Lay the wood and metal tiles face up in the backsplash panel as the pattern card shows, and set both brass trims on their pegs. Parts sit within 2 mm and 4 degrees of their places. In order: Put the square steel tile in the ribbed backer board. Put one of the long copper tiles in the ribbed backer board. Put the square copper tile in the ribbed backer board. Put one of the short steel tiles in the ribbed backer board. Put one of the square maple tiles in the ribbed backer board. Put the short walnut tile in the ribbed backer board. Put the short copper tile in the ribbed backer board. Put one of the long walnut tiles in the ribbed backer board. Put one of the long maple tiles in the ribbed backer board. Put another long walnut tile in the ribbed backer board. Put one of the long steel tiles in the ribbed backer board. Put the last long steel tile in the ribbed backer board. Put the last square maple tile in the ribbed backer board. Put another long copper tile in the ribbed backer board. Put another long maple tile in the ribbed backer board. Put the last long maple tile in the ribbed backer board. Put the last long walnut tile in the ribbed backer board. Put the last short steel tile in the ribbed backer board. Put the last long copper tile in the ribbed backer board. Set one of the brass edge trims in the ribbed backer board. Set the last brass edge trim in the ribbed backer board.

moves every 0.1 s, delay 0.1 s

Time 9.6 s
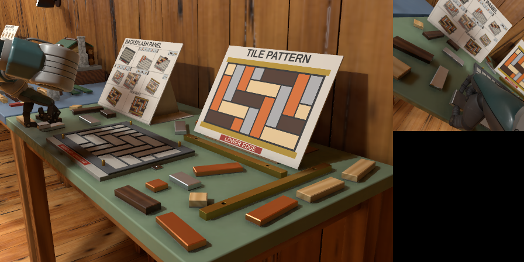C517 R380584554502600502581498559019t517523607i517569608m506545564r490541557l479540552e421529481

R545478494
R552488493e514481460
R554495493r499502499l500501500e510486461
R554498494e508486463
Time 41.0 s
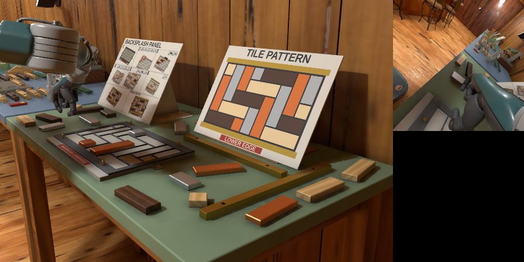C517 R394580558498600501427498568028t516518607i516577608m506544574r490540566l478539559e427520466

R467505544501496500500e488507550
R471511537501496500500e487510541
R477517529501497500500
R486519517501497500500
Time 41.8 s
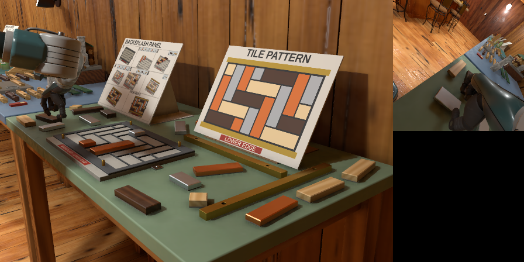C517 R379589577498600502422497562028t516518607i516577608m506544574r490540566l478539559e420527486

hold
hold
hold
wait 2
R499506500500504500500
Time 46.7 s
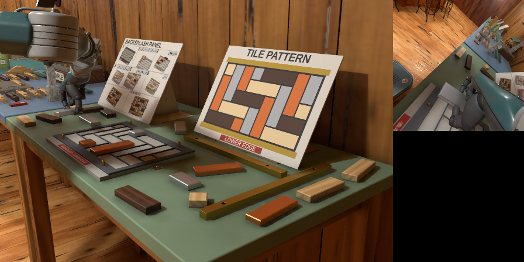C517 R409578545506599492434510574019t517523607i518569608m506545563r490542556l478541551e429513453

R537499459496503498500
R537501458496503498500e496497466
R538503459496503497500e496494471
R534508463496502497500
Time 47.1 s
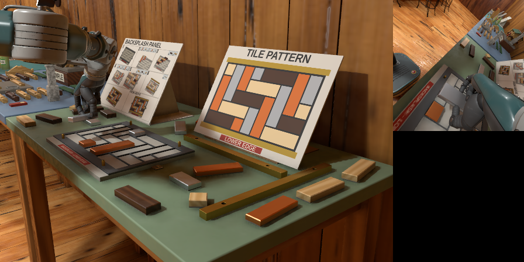C517 R425578528509599486437516576019t517523607i518569608m506545563r490542556l478541551e428512439

R527515469496502498500
R518519479
R510518489498501499500
R503514496498501499500
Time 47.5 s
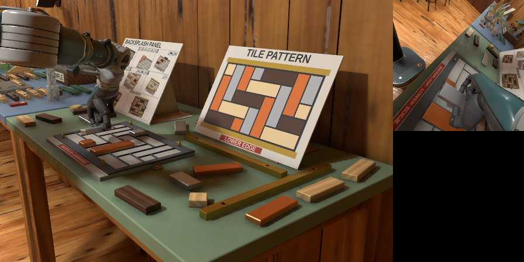C517 R434585518510598483439520577019t517523607i518569608m506545563r490542556l478541551e427514433

R499508500
R498504501
hold
R499500500
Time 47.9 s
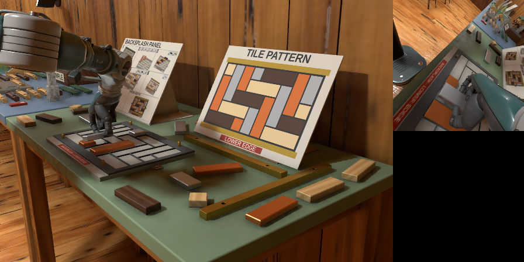C517 R434588518510598481440521577019t517523607i518569608m506545563r490542556l478541551e427515434

Rt500513495i502487495r500501500
hold
hold
hold
hold
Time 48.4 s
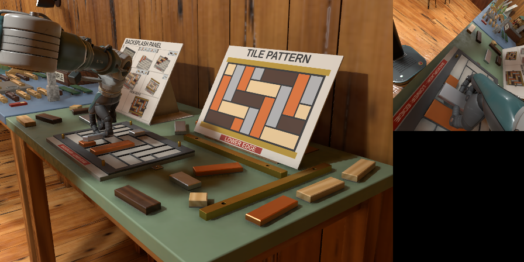C517 R434588518510598481440521577019t517523607i518569608m506545563r490543556l478541551e427515434

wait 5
R499502501501501499500
R499506501502502498500
R499509500
R499510500501501499500
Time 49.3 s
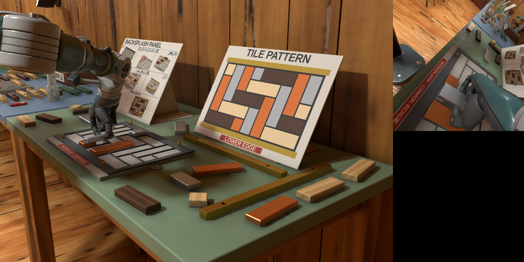C517 R435590518511598483442520579019t517523607i518569608m506545563r490543556l478541551e426516433

R499508501
R498507501
hold
R499502500t501509496i501490496
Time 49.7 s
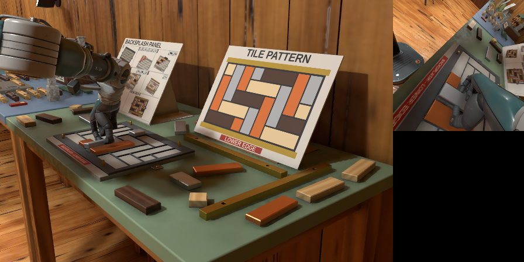C517 R435593519512598483442520579019t516523607i518569608m506545563r490543556l478541551e426518433

Rt500503499i500496499
Rt500499500i500501500
Rt500498500
Rt500498500i500502500
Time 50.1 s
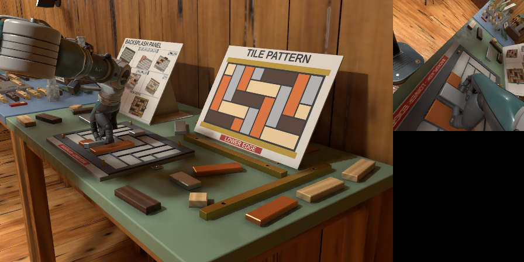C517 R435593519512598483442520579020t516522607i517570608m506545563r490543556l478541551e426518433

Rt500497500i500502500
Rt498496500i499504500
Rt498496501i500503500
Rt499496501
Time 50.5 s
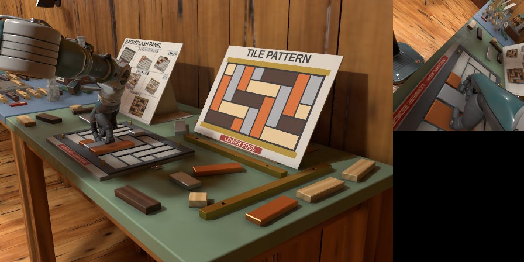C517 R435593519512598483442520579026t515518607i517574608m506545563r490543556l478541551e426518434

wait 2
Rt501498500
Rt501499500
hold
Rt501499500
R498500500
R498494500
R498487500t501500500e500492497
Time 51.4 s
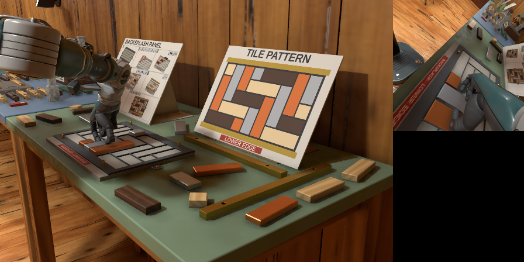C517 R435593518512598483442521579029t516516607i517574608m506545563r490543556l478541551e426517433

R499476501t501502500i500501500m500499503r500499502l500499501e501487498
R498471501t500503500i499501500m500499507r500498504l500499504
R499471501m500498507r500499503l500499503
R499476500m500500506r500499506l501499505
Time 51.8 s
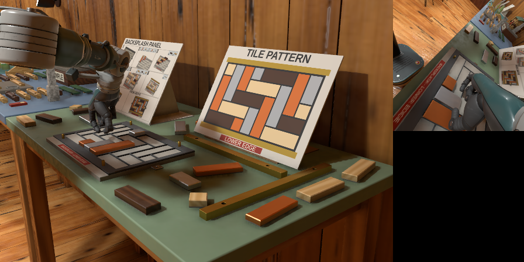C517 R435582519512598483442520579026t516518607i517575608m506543569r490541560l478540554e426512432

R498483500m500500505l501499504
R498489501t500500499r500499505l501499504
Rr500500502l500500502
R499498500r500500502
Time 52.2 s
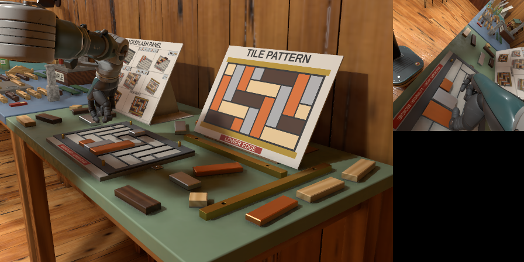C517 R435577519512598483442520579026t516519606i516575608m506543574r490540565l479539559e426511431

Rl500500501
hold
B500500501
B502500507
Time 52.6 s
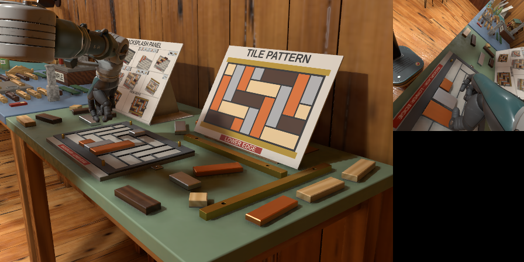C517 R435577518512598483442520579026t516519606i516575608m506543574r490541566l479539560e426511431

B506500520
B511500536
B516501550
R499500502 B519501561
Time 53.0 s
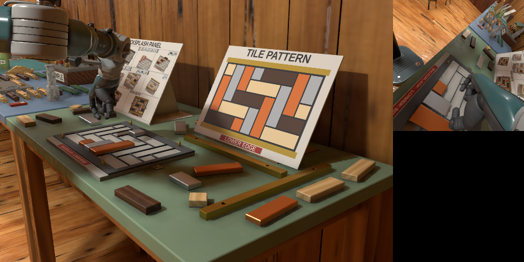C517 R434577531513598485435520574026t516519606i516575608m506543574r490541566l479539560e434511444

B521501570
B523501576
B524502579
B524502579
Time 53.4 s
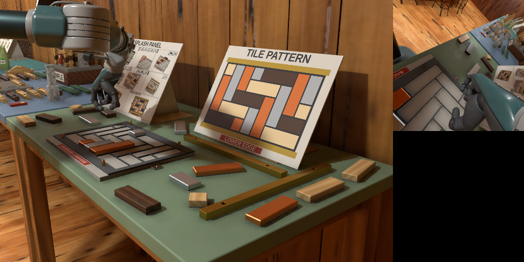C517 R429577561516598488421520558026t516519606i516575608m506543574r490541566l479539560e446511475

B523502576
B521501569
B518501559
B514501547
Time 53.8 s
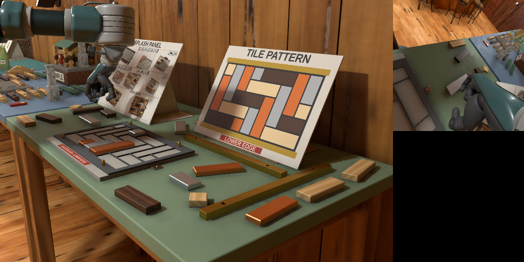C517 R418577588518598491411521542026t516519606i516575608m506543574r490541566l479539560e452510507

B510501533
B505500518
hold
hold
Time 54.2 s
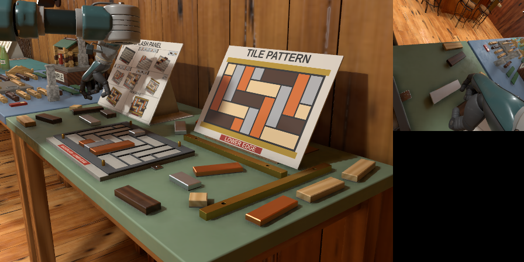C517 R413577596519598492409521536026t516519606i516575608m506543574r490541566l479539560e452510518

hold
hold
hold
hold
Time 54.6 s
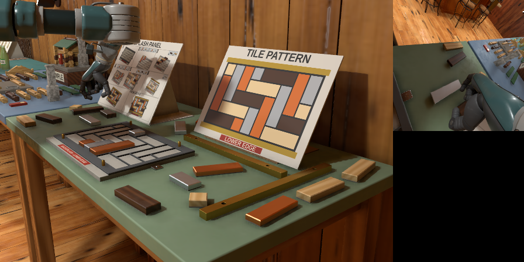C517 R413577596519598492409520536026t516519606i516575608m506543574r490541566l479539560e452511517

hold
hold
R493500507t500499500i500501499
R486501517500500501500
R478501528501499502500
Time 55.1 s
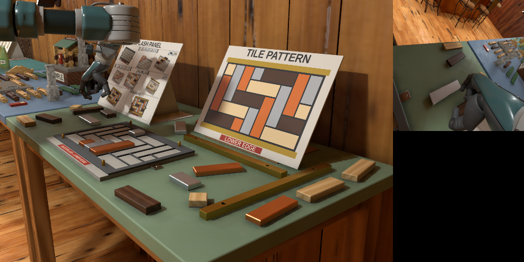C517 R411578599518598492409520536027t516518606i517576607m506543574r490541566l479539560e451511521

R473502534502498504500
R469502539503497505500e482508538
R467502542503497506500e478508541
R466502544503497506500
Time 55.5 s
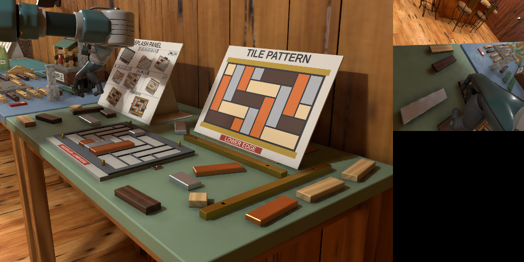C517 R399579614512599495407513533027t516518606i517576607m506543574r490541566l479539560e444514536

R465503543503498506500
R466504543503498506500
R467506542503498506500
R472511537502498505500
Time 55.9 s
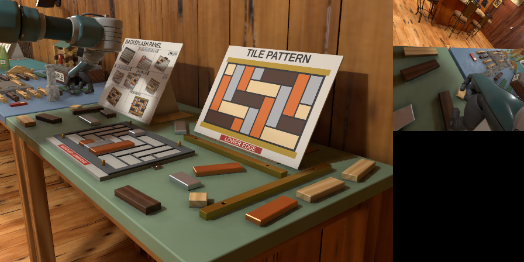C517 R385581632503600498405503530027t516518606i517576607m506543574r490541566l479539560e431520551

R477516528502498504500e468513526
R486518517502498503500e477511516
R493515508502499502500
R498511502
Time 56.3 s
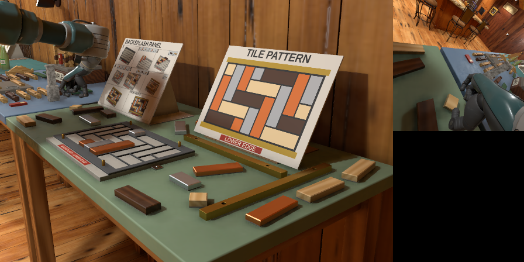C517 R378587641498600500404498528027t516518606i517576607m506543574r490541566l479539560e421525559

R498506500
R498503500
R498500500
hold
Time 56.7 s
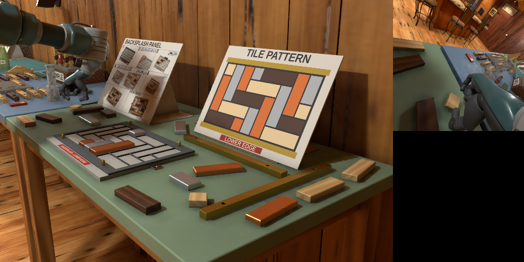C517 R378589641498600500404498528027t516518606i517576607m506543574r490541566l479539560e421526559

hold
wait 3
R498506499500498500500
R498512499500496500500
R498516499500496500500
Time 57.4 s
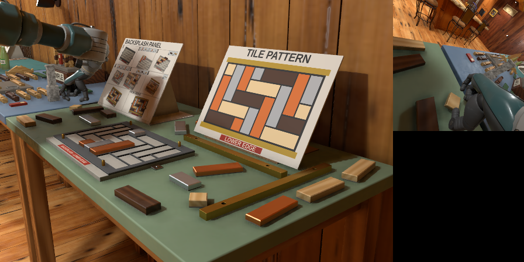C517 R378591641497600500403497526027t516518606i517576607m506543574r490541566l479539560e419527559

R498514500500497500500
R498511499
R499507499
R499504499
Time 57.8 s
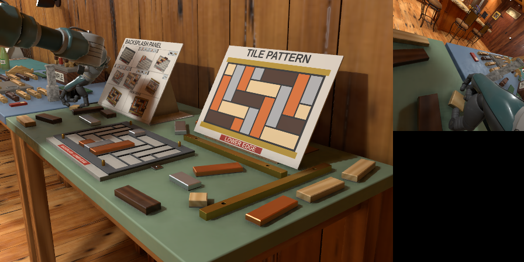C517 R378596641497600500403497523027t516518606i517576607m506543574r490541566l479539560e417530560

R499502499
hold
R499500499t500502500i500498500
Rt500504500i500495500
Rt500504500
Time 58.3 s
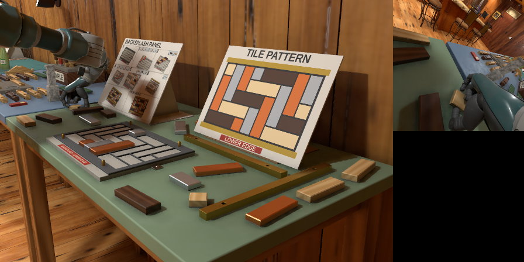C517 R378597641497600500403497523024t516519606i516574607m506543574r490541566l479539560e417530560

Rt500503500i500496500
Rt501502500i501496500
Rt501500500i500498500
Rt500501499i500497499r500500499l500500499
Rt500505499i501494498m500500497r500500497l501500497
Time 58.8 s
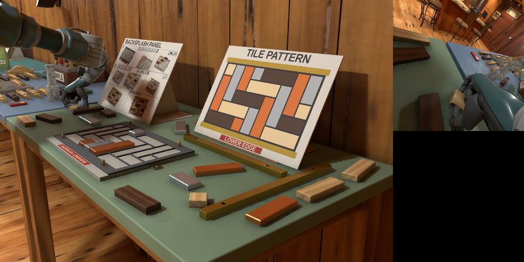C517 R378597641497600500403497523020t517521606i517570607m506543574r490541566l479539560e417530560

Rt500509498i501492497
Rt500508498m500500497r500500497l501501497
Rt501511497i502490497m500500497r500500497l501500497
Rm500500497r500500497
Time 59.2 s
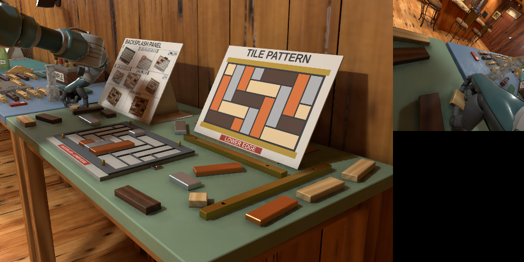C517 R378597641497600500403497523019t517523606i517569607m506544571r490540563l479540556e417530560

Rm500500497r500500497l500500498
R498498499i501489496m500500497r500500497l500500498
R498490499
R499478498500501500500m500500497r500501498l500501498
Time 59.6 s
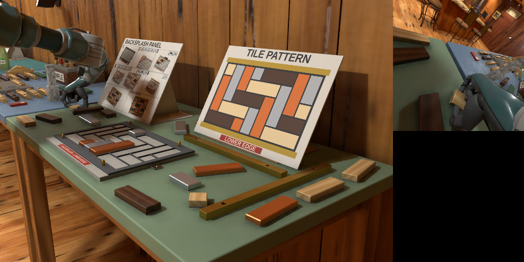C517 R378596641497600500403497523019t517523607i517569608m506544567r490540559l479539553e417530560

R503465494500504500500e519481493
R508459488500507500500e528477486
R518463476500509500500t500510496m500501498r499501499l500501499e538480472
R526472464500510500500e543484461
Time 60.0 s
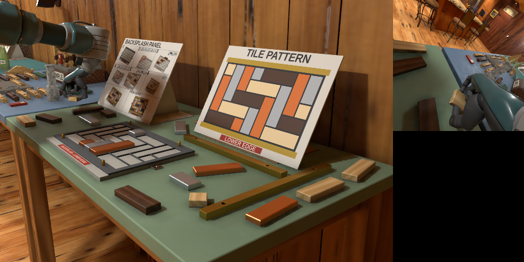C517 R380583638498600501404498529019t517523607i517569608m506544564r491541558l479540552e429522554

R532484456500511500500
R533493455500511500500r500501499
R534499454499510500500
R534500454499510500500e528494447
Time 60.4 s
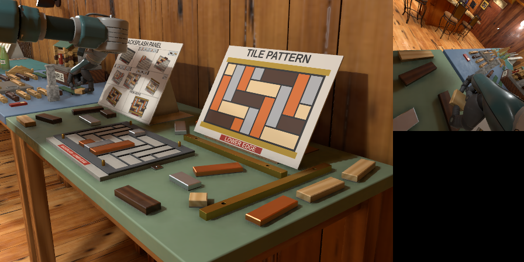C517 R394577621498600502410498544019t517523607i517569608m506545563r490542556l478541551e445518533

R534500454499511500500e524493446
R534500454499511500500e519495446
R534500454499510500500e515495444
R535500454500510500500e511493443
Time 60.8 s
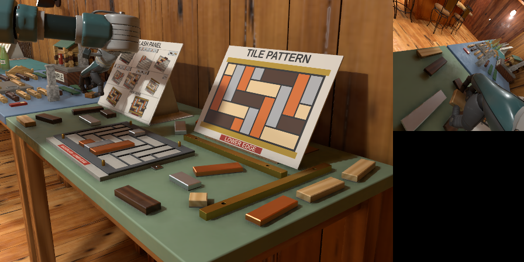C517 R409577602498600501418498557019t517523607i517569608m506545563r490542556l478541551e454515510

R535499454500511500500
R535500454499511500500
R534502454499510500500
R533506456499510500500
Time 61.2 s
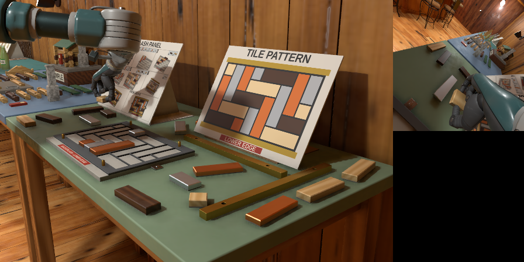C517 R424577584498600501427498568019t517523607i517569608m506545563r490542556l478541551e455513487

R528513463500509500500
R520520472500508500500
R511521484499506499500
R505518493499504499500
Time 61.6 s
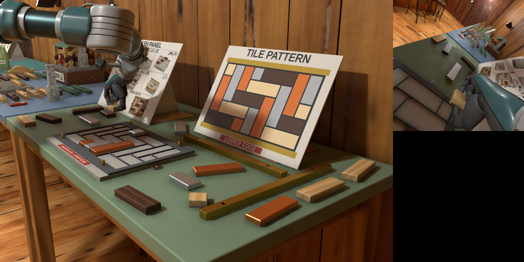C517 R435583570498600501436498577019t517523607i517569608m506545563r490542556l478541551e454512474

R501512498
R499507499
hold
hold
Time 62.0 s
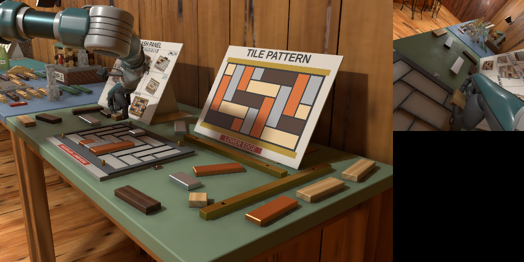C517 R436588569499600501438499578019t517523607i517569608m506545563r490542556l478541551e454513474

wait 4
R499504499
R499508499
R499510499
R499510499
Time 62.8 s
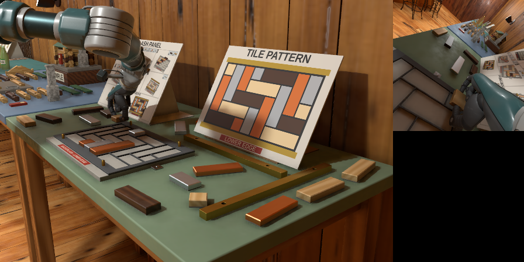C517 R436590569499600501438499578019t517523607i517569608m506545563r490542556l478541551e454513475

R499509499
R498507499
hold
R498502499t500508497i502492497
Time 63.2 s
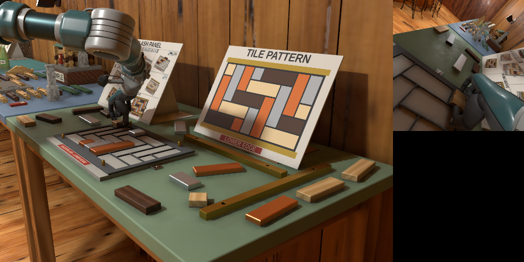C517 R436593569499600501438499578019t517523607i517569608m506545563r490542556l478541551e454514476

Rt500503499i501497499
R499500500t500499500i500501500
Rt500498500
Rt500497500i499502500
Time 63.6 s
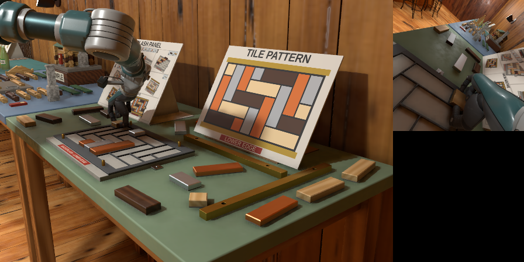C517 R436594569499600501438499578020t517522607i517570608m506545563r490542556l478541551e454514476

Rt500497500i500502500
Rt499496500i499504500
Rt500498500m500499503r500499502l500499502
Rm500499506r500499504l501497503
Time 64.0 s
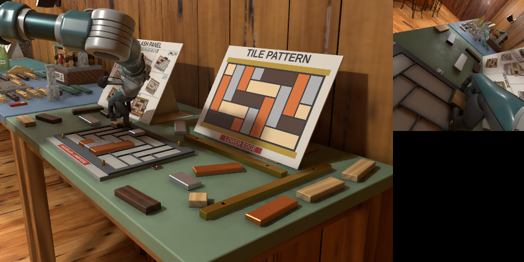C517 R436594569499600501438499578026t516518607i516574608m506544563r490542557l478541551e454515476

Rt500501500m500500507l500498505
Rm500500506r500499506
Rm500500505r500499505l500499503
Rm500500504r500499505l501500502
